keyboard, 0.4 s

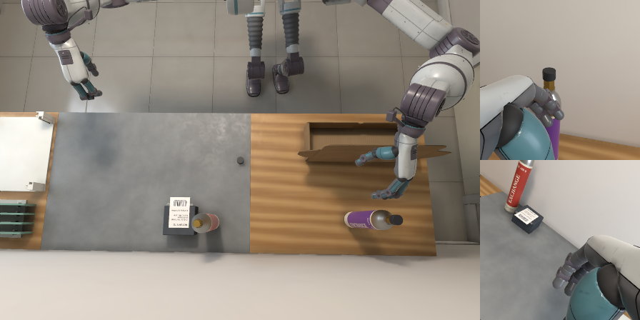R -512 938 448, 0 100 0, 10 0 -100, 52, tips 22 19 154, 34 91 155, 9 91 155. L 367 904 121, -49 83 -26, -41 4 91, 85, tips 22 -5 154, 34 -110 155, 9 -110 154. Base. Camera 1234, -2 98 19, 100 2 0

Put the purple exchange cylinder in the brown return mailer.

R> x15 thumb 0 2 0 index 0 -3 0 middle 1 0 0 L> d68 f5 s47 k6 q6 j12 index 0 -1 1
